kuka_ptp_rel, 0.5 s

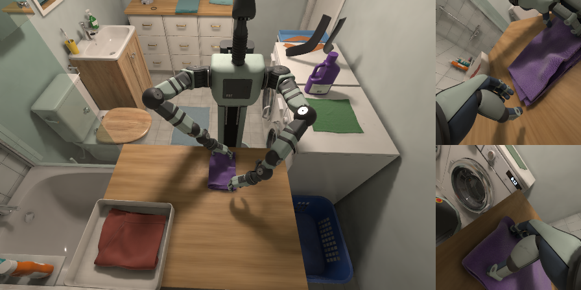R joints 110 35 36 125 10 1 -102, 344 -72 845, 0 -1 -100, 2 100 -1, 81, tips 13 -6 103, 17 91 104, 4 90 105, -10 90 102. L joints 97 17 57 72 21 -31 -104, 547 2 875, 1 -7 -100, -4 100 -7, 28, tips 13 -19 104, 17 -59 105, 3 -60 106, -11 -60 102. Torso joints 740. Base. Camera 974 -80 1821, -58 -1 -81, -2 100 0

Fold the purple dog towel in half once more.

R: SET_index({index_x 0.9, index_y -0.2, index_z 0.3})
R: SET_middle({middle_x -1.3, middle_y 0.5, middle_z -0.6})
L: PTP_REL {A1 -0.10, A2 -6.22, A3 -2.37, A4 -3.93, A5 1.13, A6 -2.44, A7 -1.27}
L: GRIP(28.5)
